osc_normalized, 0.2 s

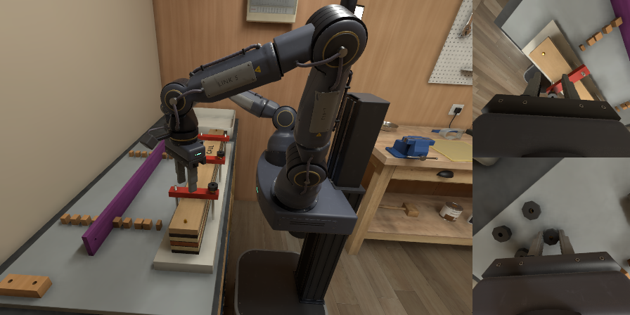R 623 -406 34, -9 -15 -98, -87 50 0, 30. L 389 297 250, 0 0 -100, 72 -69 0, 42. Base. Camera 255 778 590, 2 -88 -47, -100 -4 4

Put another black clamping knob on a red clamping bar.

[-0.035, 0.024, 0.123, 0.000, 0.001, 0.014, 1.00, 0.002, -0.001, -0.001, 0.000, 0.000, 0.000, 0.23, 0.000, 0.000, 0.000]
